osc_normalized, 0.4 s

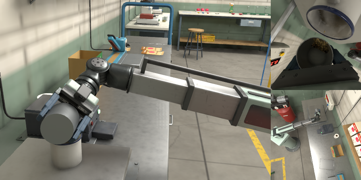R 781 -401 207, 79 50 -37, -61 51 -61, 82. Camera 1000 164 528, -58 -73 -36, -79 61 3

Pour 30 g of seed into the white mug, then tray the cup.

[0.016, 0.018, -0.031, -0.132, 0.087, 0.000, -0.53]
